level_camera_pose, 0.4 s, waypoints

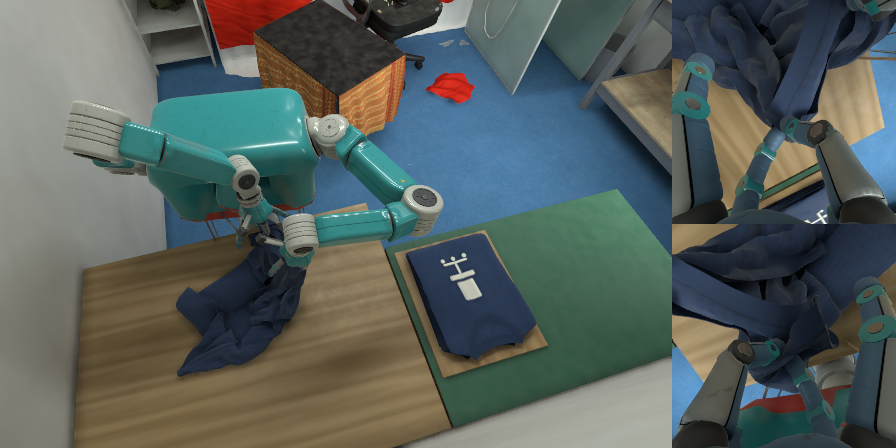R -196 907 503, 11 98 -18, -57 21 80, 2, tips 0 -8 123, 75 0 122, 0 8 121, -84 0 118. L -101 891 417, -14 97 20, -56 -24 79, 0, tips 0 5 124, 75 0 122, 0 -8 123, -75 0 122. Base. Camera 1132, 0 86 50, 100 0 0
R451727376511598482443521580002t500500500i500500500m500500500r500500500 L475723354486597520444476579000t500500500i500500500m500500500r500500500 B500500500

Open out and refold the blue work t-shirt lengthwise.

R463731384512598482443521580000t500530473i501500500m500463463r499500500 L488728363486597520444476579000t500468470m500540456
